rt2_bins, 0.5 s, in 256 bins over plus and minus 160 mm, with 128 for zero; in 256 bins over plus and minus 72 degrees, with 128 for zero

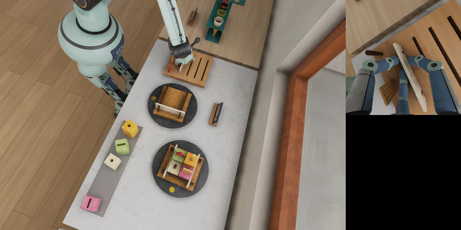R 425 46 867, -1 55 -84, 51 -72 -48, 22, tips 0 -20 147, 16 9 147, -16 10 147. Base. Camera 556 -676 1734, -8 40 -91, 94 34 7

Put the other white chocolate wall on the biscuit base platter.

0 128 128 128 128 128 128 246 128 135 128 121 124 128 134 124 128 128 128 128
